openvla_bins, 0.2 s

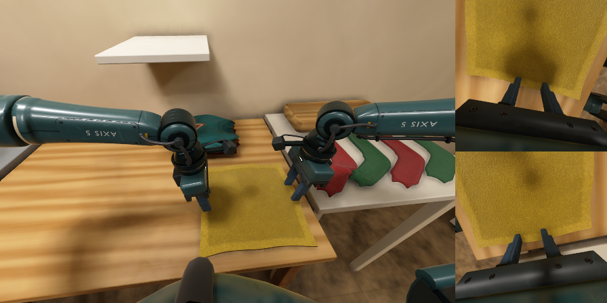R 174 100 466, -15 77 62, -10 -64 76, 40. L -55 118 442, 15 75 64, 12 63 -77, 41. Base. Head -8 40. Camera 1190, 0 -76 -64

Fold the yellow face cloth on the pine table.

128 129 128 128 128 128 92 128 128 129 128 128 128 95 128 128 128 128 128
